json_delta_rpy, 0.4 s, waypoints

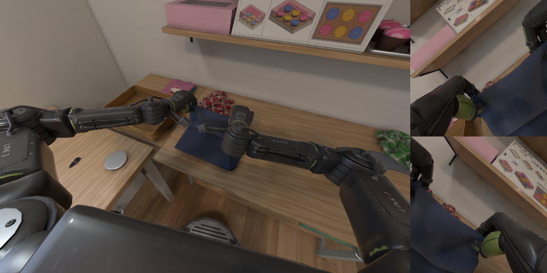R 513 -17 1021, 52 -4 -85, 85 -8 52, 2, tips 18 37 124, 22 55 127, 2 53 127, -13 48 122, -27 49 110. L 553 174 1020, 49 -16 -86, -81 28 -52, 4, tips 17 -40 124, 19 -61 126, 4 -58 126, -12 -51 121, -27 -53 109. Base. Head 13 52. Camera 97 18 1424, 60 13 -79, 22 -98 0

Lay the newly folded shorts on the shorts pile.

{"right": {"position": {"x": -77.7, "y": 16.5, "z": -75.1}, "rotation": {"roll": -0.1, "pitch": -2.8, "yaw": 0.2}, "grip": 0.00, "thumb": {"thumb_x": 1.8, "thumb_y": 34.6, "thumb_z": -17.1}, "index": {"index_x": -3.2, "index_y": -23.1, "index_z": -10.2}, "middle": {"middle_x": 2.6, "middle_y": -11.6, "middle_z": -6.5}, "ring": {"ring_x": 0.4, "ring_y": -0.8, "ring_z": -0.9}, "little": {"little_x": 0.1, "little_y": 0.0, "little_z": 0.0}}, "left": {"position": {"x": -77.8, "y": 15.6, "z": -74.7}, "rotation": {"roll": -1.7, "pitch": -2.7, "yaw": 0.2}, "grip": 0.00, "thumb": {"thumb_x": 2.5, "thumb_y": -30.3, "thumb_z": -15.2}, "index": {"index_x": 0.6, "index_y": 22.5, "index_z": -8.9}, "middle": {"middle_x": 0.1, "middle_y": 10.6, "middle_z": -4.9}, "ring": {"ring_x": -0.3, "ring_y": 1.6, "ring_z": -0.9}, "little": {"little_x": -0.1, "little_y": -0.4, "little_z": 0.0}}, "base": {"forward": 0.1, "left": -0.2, "turn_left": 0.0}}
